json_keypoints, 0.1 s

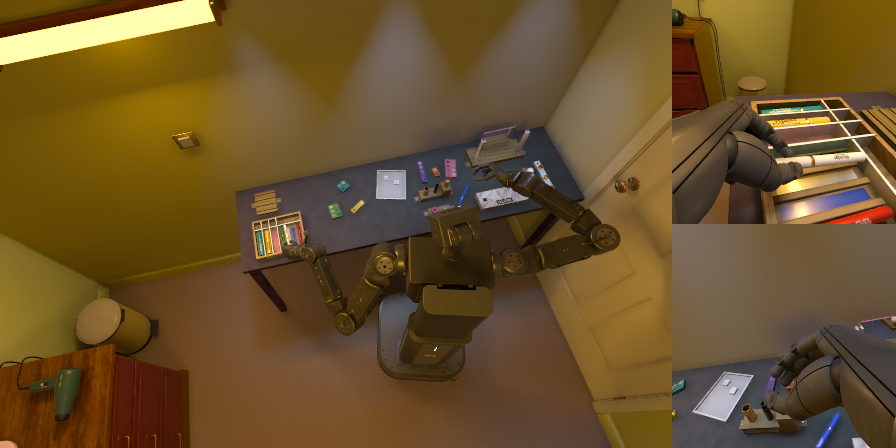R 450 -140 267, 0 82 -58, 100 0 0, 14, tips 13 26 104, 20 52 105, 5 52 106, -9 33 56, -18 33 50. L 229 619 62, 67 26 -70, 36 -93 0, 0, tips 15 -31 104, 13 -50 105, 5 -36 57, -8 -35 50, -18 -34 46. Base. Camera -444 238 1586, 45 11 -89, 7 -99 -8
{"right": {"points": [449.5, -237.6, 336.2, 433.2, -139.6, 266.9, 466.7, -139.7, 267.0], "thumb": [12.9, 26.2, 104.4], "index": [19.9, 52.2, 105.2], "middle": [5.3, 52.4, 105.8], "ring": [-8.5, 33.4, 55.5], "little": [-18.3, 33.3, 49.8]}, "left": {"points": [148.9, 588.0, 146.2, 232.6, 609.8, 62.4, 225.4, 628.5, 62.4], "thumb": [14.6, -30.6, 104.5], "index": [13.3, -50.1, 105.4], "middle": [5.0, -36.4, 56.9], "ring": [-8.3, -35.2, 50.2], "little": [-17.8, -34.0, 45.6]}, "base": [0.0, 0.0, 0.000]}

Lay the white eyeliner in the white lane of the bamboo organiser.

{"right": {"points": [449.5, -237.6, 336.2, 432.9, -139.5, 267.0, 466.9, -139.6, 267.0], "thumb": [12.9, 26.3, 104.4], "index": [19.8, 52.5, 105.3], "ring": [-8.5, 33.3, 55.5], "little": [-18.1, 33.3, 49.9]}, "left": {"points": [150.4, 591.7, 138.7, 233.9, 610.5, 54.0, 227.2, 629.3, 53.9], "thumb": [15.4, -35.9, 102.8], "index": [14.1, -44.9, 103.8], "middle": [4.9, -36.4, 57.0], "ring": [-8.4, -35.1, 50.2], "little": [-17.5, -34.1, 45.8]}}
